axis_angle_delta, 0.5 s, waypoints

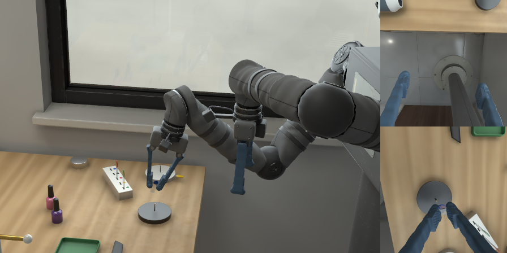R 609 -163 101, 27 4 -96, 96 -14 26, 10. L 413 48 242, 0 0 -100, -36 -93 0, 124. Camera 743 1344 1012, -13 -89 -43, -99 13 3

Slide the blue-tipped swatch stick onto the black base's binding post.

right position: -1.4 3.2 -1.5; rotation: -0.78 0.09 0.62 24.7; gripper: 0.0
left position: 0.0 0.0 0.0
